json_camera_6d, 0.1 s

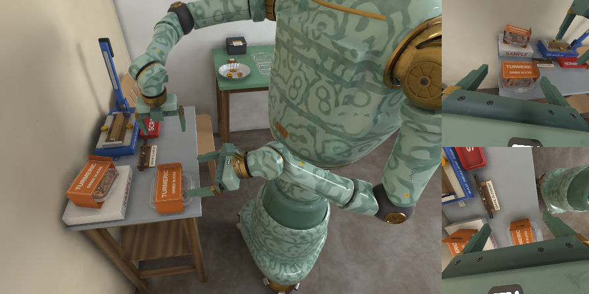R -181 -58 760, 1 62 78, 99 -9 6, 110. L -64 77 653, -89 22 40, 14 -70 70, 110. Base. Camera 1454, -2 -71 -71
{"right": {"position": [-0.181, -0.058, 0.760], "rotation": [-0.106, -0.777, 0.621, 0.994, -0.091, 0.056], "gripper": 0.110}, "left": {"position": [-0.064, 0.077, 0.653], "rotation": [-0.429, -0.684, -0.590, 0.145, -0.697, 0.702], "gripper": 0.110}, "base": [0.000, 0.000, 0.000]}

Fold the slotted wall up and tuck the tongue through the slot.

{"done": true}
